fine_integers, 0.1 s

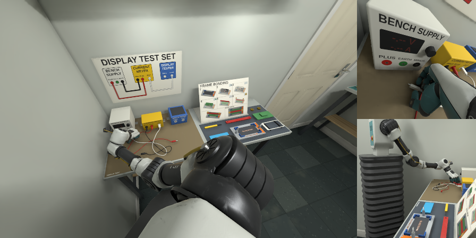R 587 -276 -1, 17 8 -98, 32 -95 -2, 7, tips 18 30 106, 18 63 108, 6 43 74, -10 40 67, -21 39 60. Base. Head -55 46. Camera 39 -69 706, 40 -57 -72, -82 -57 0
58723,-27558,-102,-30348,-4910,-2817,747,1756,3044,10645,1812,6262,10823,629,4322,7436,-1004,4032,6656,-2137,3889,5977,0,0,0,-9621,8008

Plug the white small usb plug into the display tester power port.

58754,-27520,-405,-30348,-4910,-2858,776,1762,2954,10638,1809,6261,10826,627,4329,7454,-1006,4031,6662,-2107,3893,5986,-6,2,0,-9614,8006
